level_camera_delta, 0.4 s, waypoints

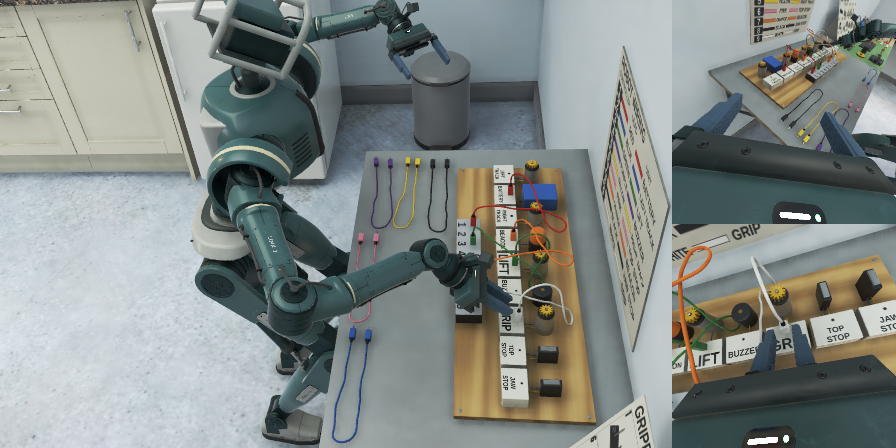R 216 1203 1030, 73 68 -9, -13 1 -99, 23. L 123 1068 1753, 43 39 -81, -88 -1 -47, 110. Base. Camera 1293, -7 67 74, 99 11 0

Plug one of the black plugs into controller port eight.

R456435528521517516504 L500500500499499500500 B500500500
